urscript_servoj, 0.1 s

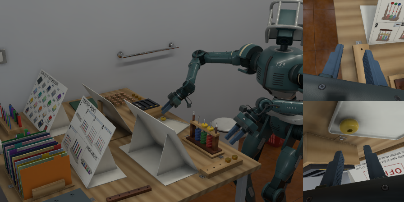R joints 75 67 -97 106 -149 67 92, 534 -412 67, 59 -38 -71, 55 84 0, 35. L joints 80 50 -77 89 67 -52 -156, 651 243 198, 68 -23 -70, -31 -95 1, 35. Torso joints 396. Base. Camera 1760 1275 994, -52 -77 -38, -83 56 -1
servoj([1.3077, 1.1607, -1.6870, 1.8441, -2.6018, 1.1619, 1.6094]) # right
rq_move(175) # right
servoj([1.3952, 0.8805, -1.3409, 1.5486, 1.1630, -0.9140, -2.7143]) # left
rq_move(175) # left
set_torso([0.396])
set_base([0.000, 0.000, 0.0000])

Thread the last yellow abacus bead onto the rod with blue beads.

servoj([1.2894, 1.1475, -1.7051, 1.8264, -2.6367, 1.1393, 1.6329]) # right
servoj([1.3902, 0.8798, -1.3427, 1.5475, 1.1591, -0.9086, -2.7129]) # left
set_torso([0.399])
